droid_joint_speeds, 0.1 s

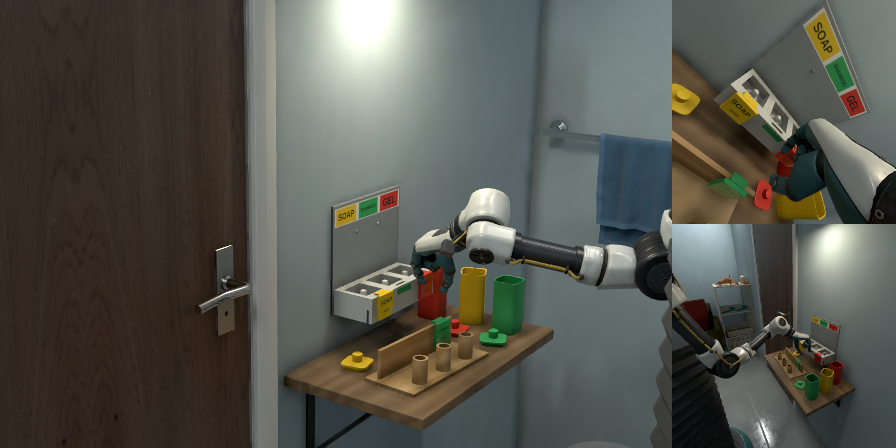R joints 14 12 88 -26 -69 31, 504 -417 132, -2 -33 -94, 83 -52 17, 20, tips 15 22 125, 15 72 125, 7 43 73, -10 40 65, -21 39 59. Torso joints 452. Base. Camera 523 1441 753, 9 -96 -26, -100 -9 1

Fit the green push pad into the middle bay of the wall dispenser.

[-0.15, -0.25, -0.16, -0.37, 0.20, 0.25, 0.79, 0.000, 0.000, 0.000, 0.000, 0.000, 0.000, 0.000, 0.000, 0.000, 0.000, 0.000, 0.000, 0.000, 0.000, 0.000, 0.000, 0.000, 0.000, 0.00]
